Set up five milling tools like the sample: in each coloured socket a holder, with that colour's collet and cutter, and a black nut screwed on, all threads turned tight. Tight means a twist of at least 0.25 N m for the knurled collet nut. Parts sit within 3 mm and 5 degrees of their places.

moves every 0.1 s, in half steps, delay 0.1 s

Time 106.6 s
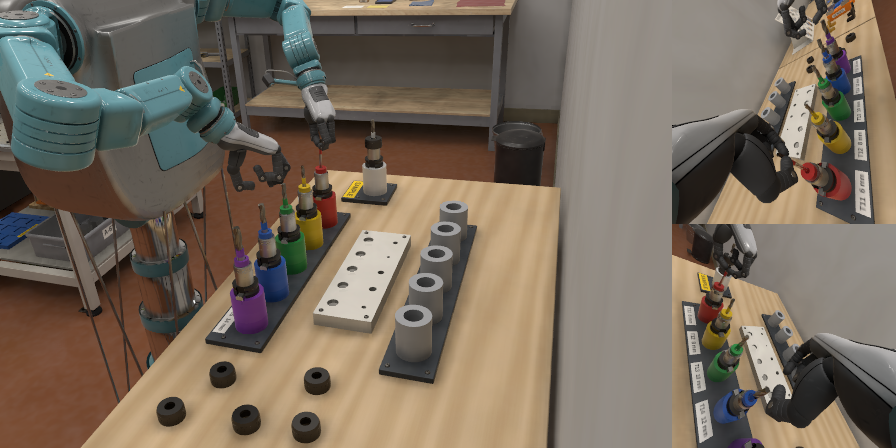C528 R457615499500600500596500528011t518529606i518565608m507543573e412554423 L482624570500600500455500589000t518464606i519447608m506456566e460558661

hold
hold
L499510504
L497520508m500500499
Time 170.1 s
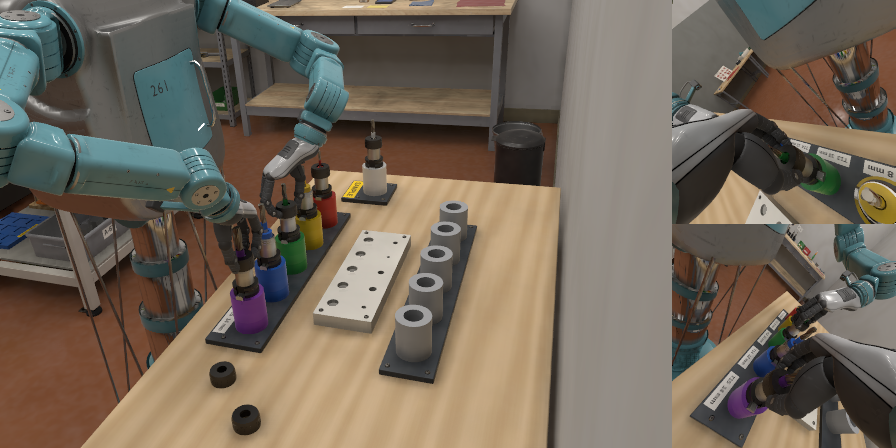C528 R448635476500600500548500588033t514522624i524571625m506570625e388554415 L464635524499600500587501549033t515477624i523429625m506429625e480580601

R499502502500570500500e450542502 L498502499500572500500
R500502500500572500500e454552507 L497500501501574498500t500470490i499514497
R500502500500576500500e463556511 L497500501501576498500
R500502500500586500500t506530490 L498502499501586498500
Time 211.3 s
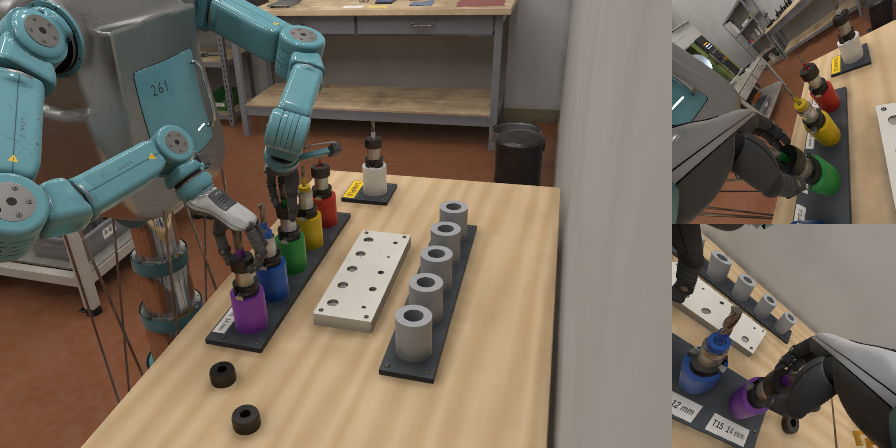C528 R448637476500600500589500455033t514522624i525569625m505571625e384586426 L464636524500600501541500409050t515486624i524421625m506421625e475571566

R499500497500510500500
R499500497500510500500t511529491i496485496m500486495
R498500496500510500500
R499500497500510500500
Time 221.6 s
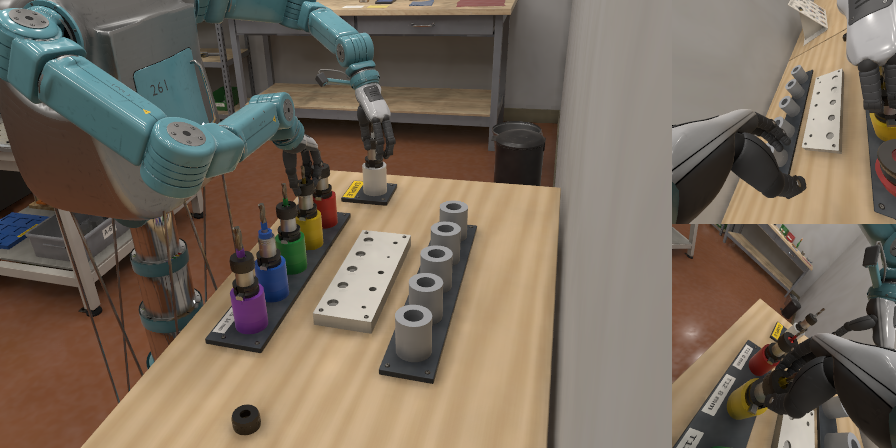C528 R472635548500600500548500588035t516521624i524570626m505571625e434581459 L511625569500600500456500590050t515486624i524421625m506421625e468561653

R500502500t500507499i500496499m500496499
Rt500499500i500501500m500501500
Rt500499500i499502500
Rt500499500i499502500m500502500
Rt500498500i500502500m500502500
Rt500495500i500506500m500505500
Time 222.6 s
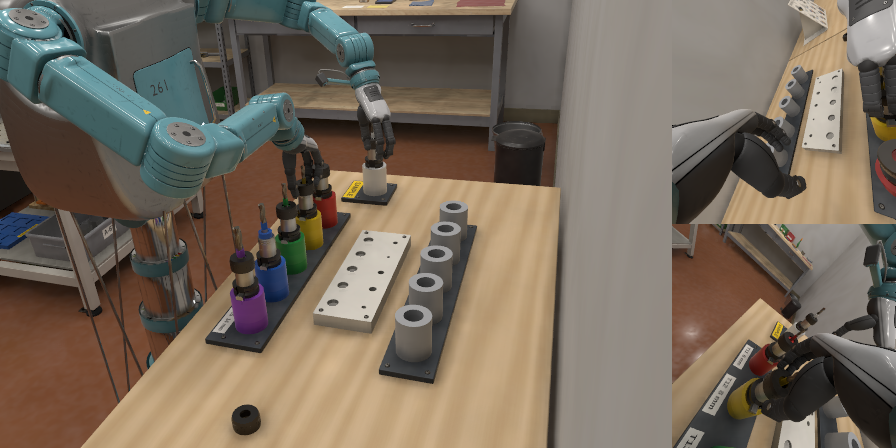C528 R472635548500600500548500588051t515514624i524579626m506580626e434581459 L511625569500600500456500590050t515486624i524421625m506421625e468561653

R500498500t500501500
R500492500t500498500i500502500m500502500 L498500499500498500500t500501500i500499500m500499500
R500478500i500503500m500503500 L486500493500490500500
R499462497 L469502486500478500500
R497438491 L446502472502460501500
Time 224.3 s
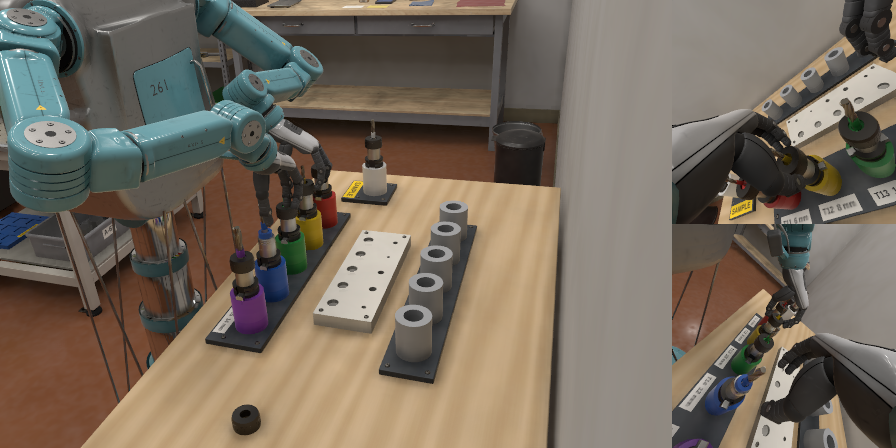C528 R464626492501600500548500588056t515512624i524582626m506582625e402566422 L472635548500600500400500510038t515480624i524427625m506427625e469593620

R484548396 Lt500498500i500499500m500500499
R484548396 Lt502487497i499503499m500503498
R484548396 Lt503475492i498508497m500509495
R484548396 L500502500t503471490i498513496m500513495
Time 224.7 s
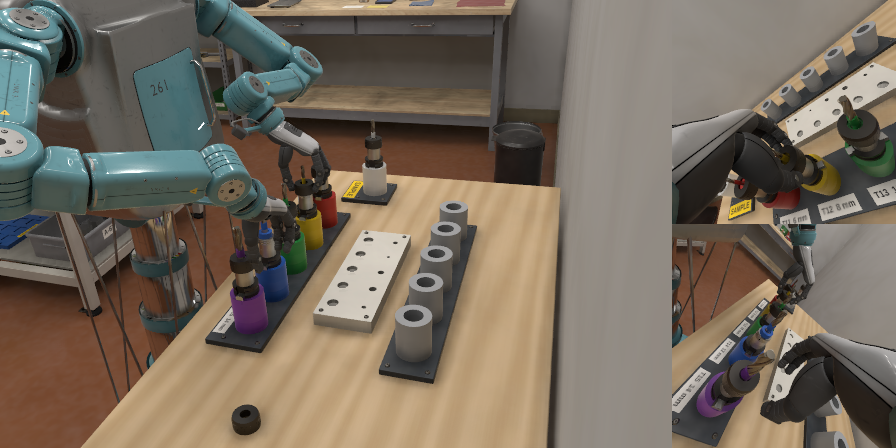C528 R460638467500600500548500588056t515512624i524582626m506582625e390566418 L472635548500600500400500510034t515477624i524429625m506428624e469593620

R486548398
R486548398 Lt503471490i498516496m500516495
R484548396e490506500 Lt503471491
R484548396e496508502
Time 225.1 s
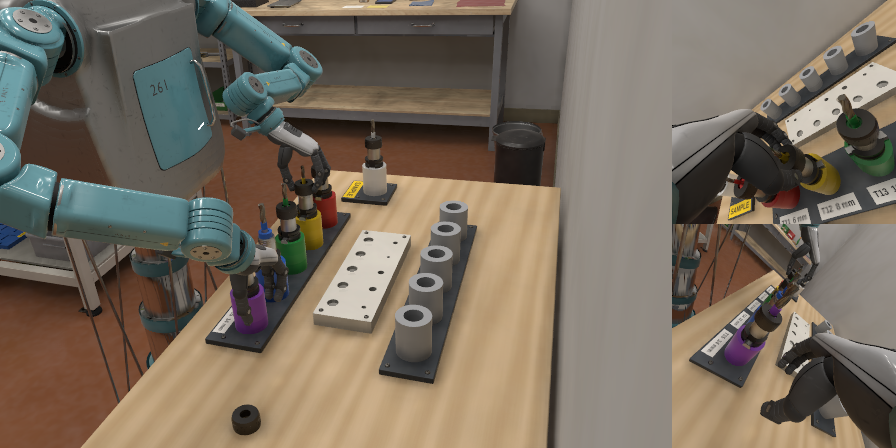C528 R457647448500600500548500588056t515512624i524582626m506582625e385567418 L472635548500600500400500510033t515477624i524429625m506429624e469593620

R484546396
R485546402
R486544408
R488536426
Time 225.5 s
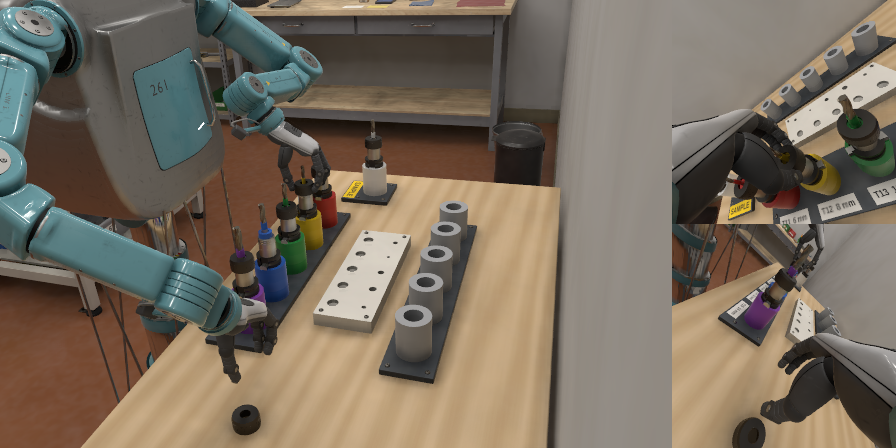C528 R454657425500600501548499588056t515512624i524582626m506582625e387572420 L472635548500600500400500510033t515477624i524430625m506429624e469593620

R492526445
R497516466
R499508480
hold
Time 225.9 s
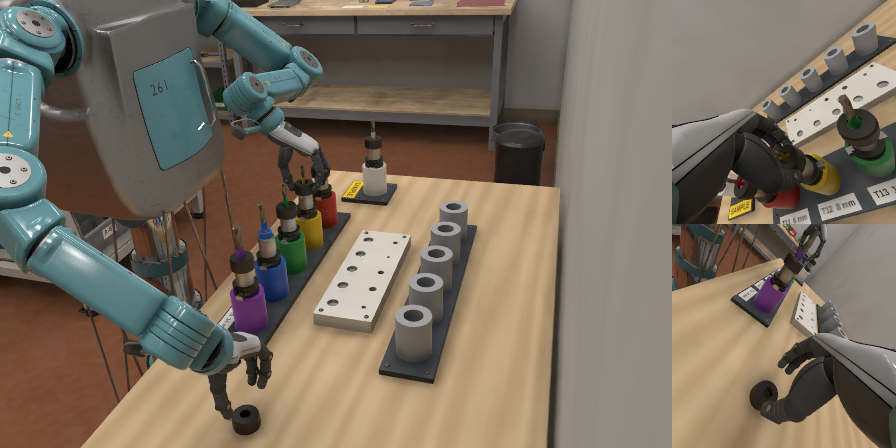C528 R453660419500600500548500588056t515512624i524582626m506582625e390575422 L472635548500600500400500510033t515477624i524430625m506429624e469593620

R499500497
hold
hold
R499516497
R501532496
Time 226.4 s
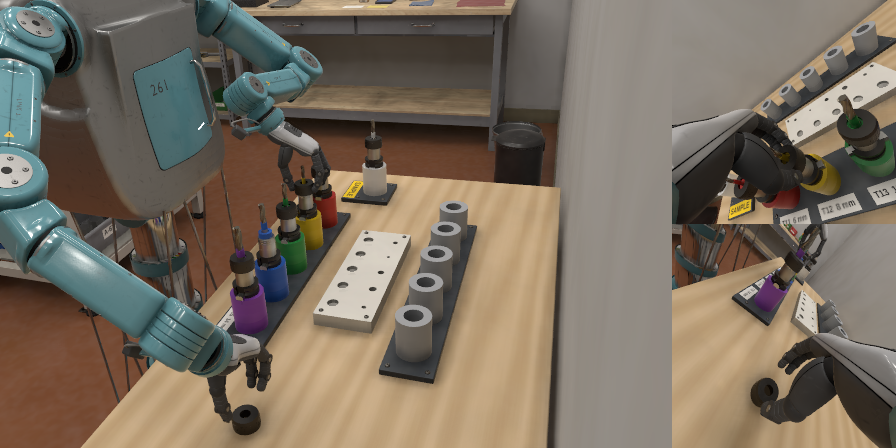C528 R452662418500600500548500588056t515512624i524582626m506582625e391576422 L472635548500600500400500510033t515477624i524430625m506429624e469593620

R501540498
R500538500t500503500i500497500m500497500
R500528500t500509500i500492500m500491500 Lt502470490m499514495
R500516500t500512500i500488500m500488500
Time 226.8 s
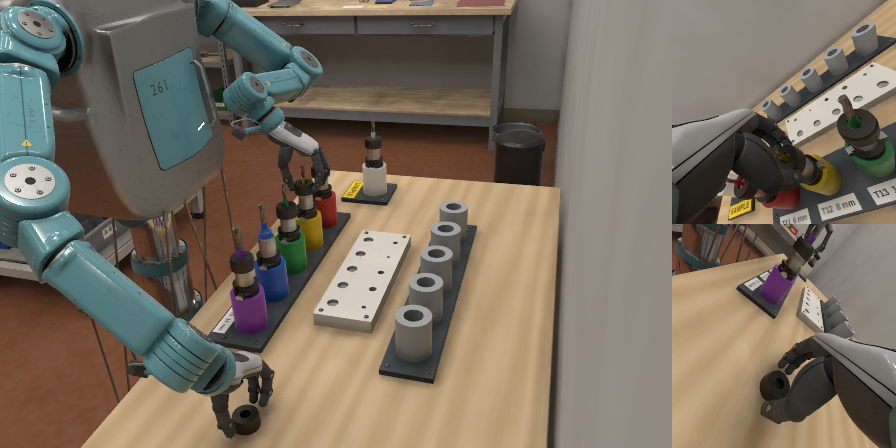C528 R452669418500600500548500588050t516515625i524579626m506579626e395581426 L472635548500600500400500510033t515477624i524430625m506429624e469593620

Rt500511500i500488500m500488500
R500502500t500509500i500494500m500494500
Rt500504499i500497499m500497499
Rt501516496i499492498m500493497
Rt502527491i498486496m500487494
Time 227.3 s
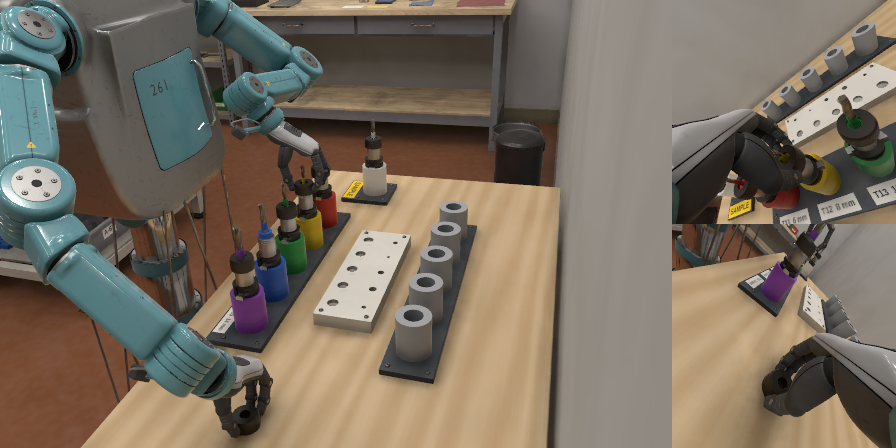C528 R452669418500600500548500588036t515521625i524571626m506572626e395581426 L472635548500600500400500510033t515477624i524430625m505429624e469593620

R500498500t503530490i498485496m499486494
R502484501502498501500t503531489i498483495m499484494
R501466506500494500500t502531490
R502444521500480500500t502530490e482456473
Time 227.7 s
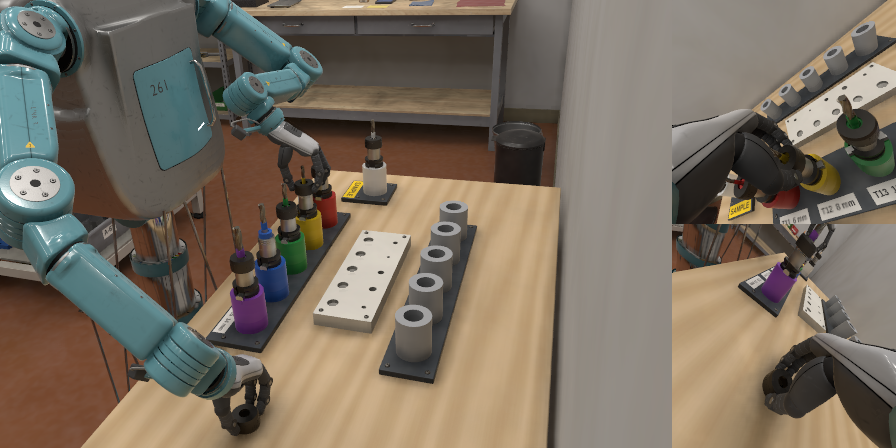C528 R453666418500600500546500589033t516523624i524571625m505571625e394580425 L472635548500600500400500510033t515477624i524430625m505429624e469593620

R501426540500464500500e485452473
R504418561502448501500e496458481
R503418573502438501500e509464487
R504418576500432500500
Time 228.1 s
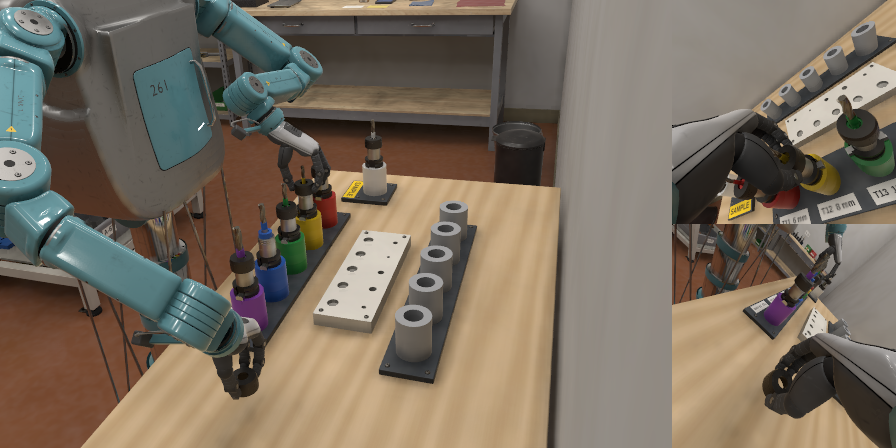C528 R453650430500600500514500599033t515523624i525570625m505571625e393570420 L472635548500600500400500510033t515477624i524430625m505429624e469594620

R505418577500430500500
R506418579502430501500
R506418579502430501500
R504418578502432501500
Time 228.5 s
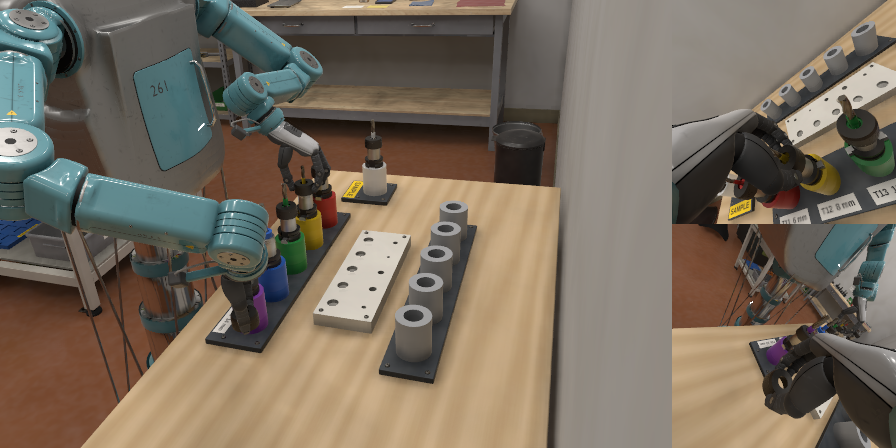C528 R454633446501600500464500593033t515523624i525570625m505571625e399565420 L472635548500600500400500510033t515477624i524430625m505429624e469594620

R506420579501432503500e559476517
R506424582499428502500
R507432585500424500500
R506450589502420501500e581482544
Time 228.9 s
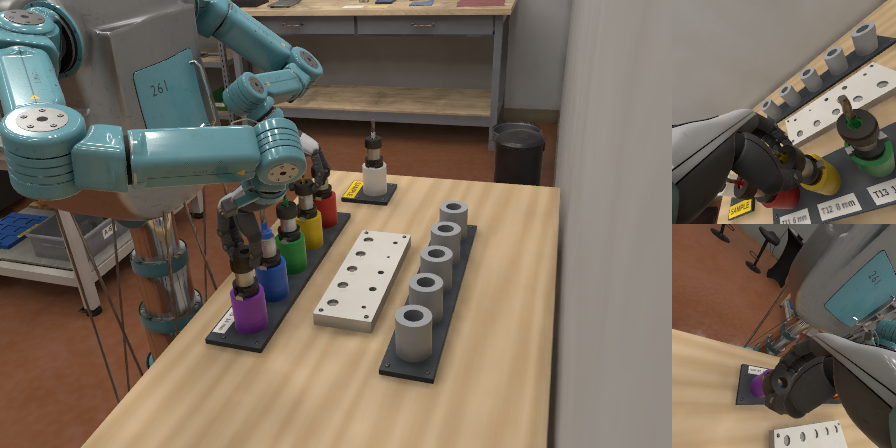C528 R454618461501600499426501567033t515523624i525570625m505571625e412561425 L472635548500600500400500510033t515477624i524430625m505429624e469594620

R505472594502418501500e590468556
R506492597502416501500e594452565
R504504596500418500500e593452579
R503508590500422500500e583462587
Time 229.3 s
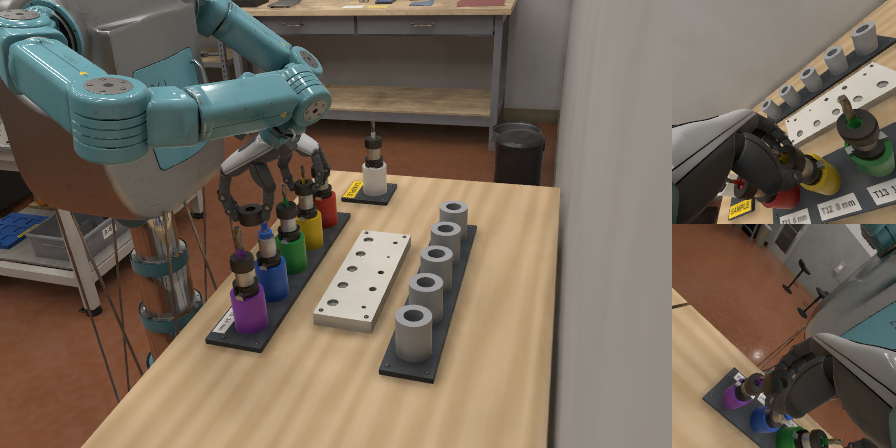C528 R455614483500600500400500505033t515523624i525570625m505571625e431553439 L472635548500600500400500510033t515477624i524430625m505429624e469594620

R503508583500426500500e570464588
R502508567500440500500e552474575
R503504548500458500500
R502502528500474500500
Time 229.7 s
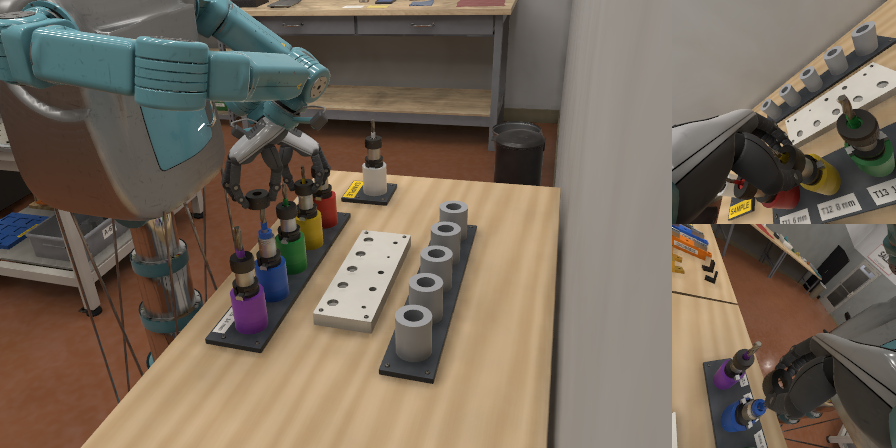C528 R456615497500600500407500464033t515523624i525570625m505571625e443547454 L472635548500600500400500510033t515477624i524430625m505429624e469594620

R501502516502486501500
R502500508
hold
R500500500501500498500
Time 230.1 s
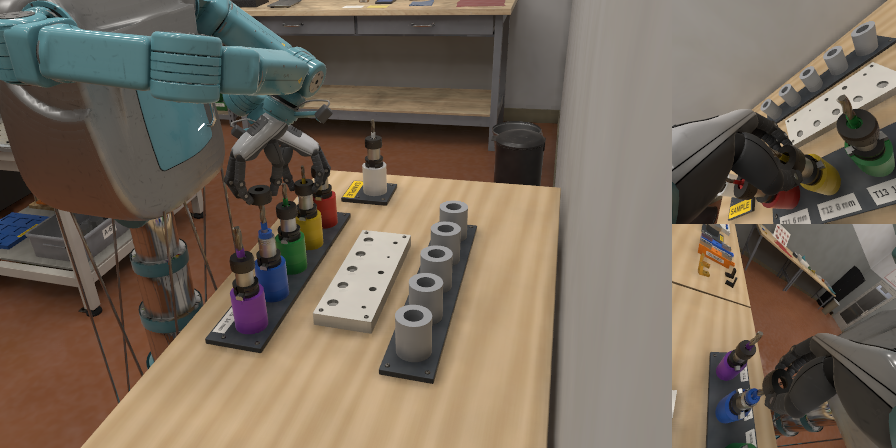C528 R456615500499600500410499456033t515523624i525570625m505571625e444548457 L472635548500600500400500510033t515477624i524430625m505429624e469594620

Rt502530490m501485495
hold
R500502500
R503512499
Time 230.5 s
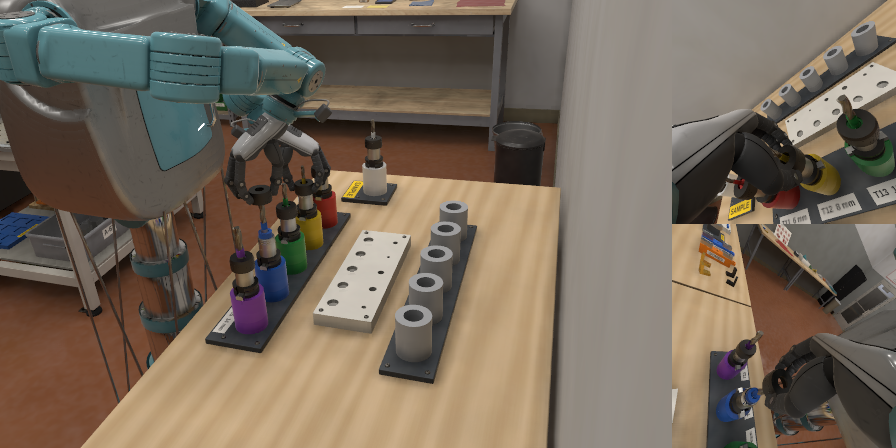C528 R456616500500600501410500456033t515523624i525570625m507571625e444548457 L472635548500600500400500510033t515477624i524430625m505429624e469594620

R503524499
R500530500
R500532500t503529491i497484496
R500540500
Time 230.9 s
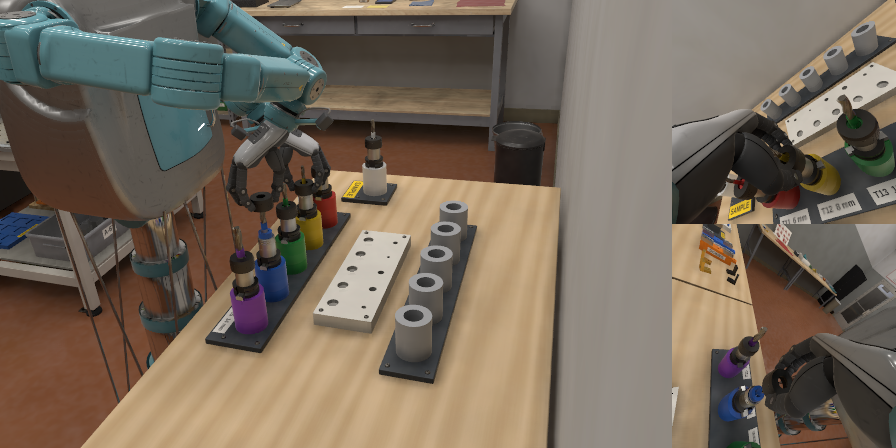C528 R456621500500600501410500456033t515523624i525570625m507571625e444552457 L472635548500600500400500510033t515477624i524430625m505429624e469594620

R500546500
R500550500498500499500
R502550501e503522514 Lt501470490m501514496
R500536500t504528491m499486496
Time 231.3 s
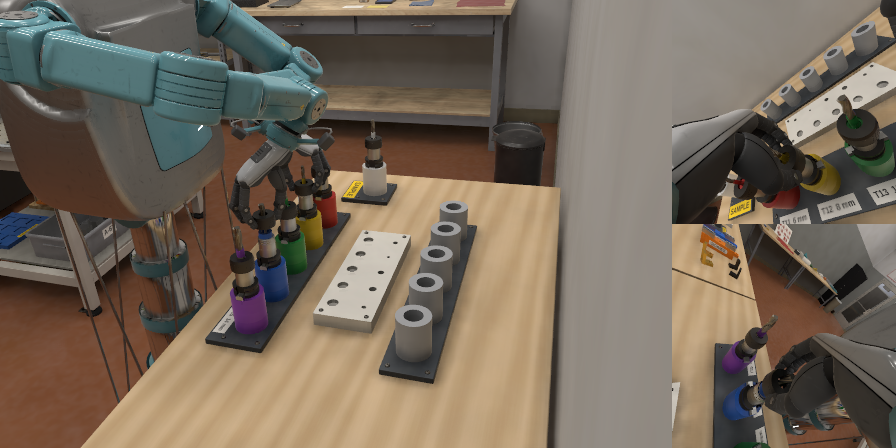C528 R456632500500600500410500456033t515523624i525570625m507571625e444558460 L472635548500600500400500510033t515477624i524430625m506429625e469594620

R500520500
R500508500
hold
Rt502527492
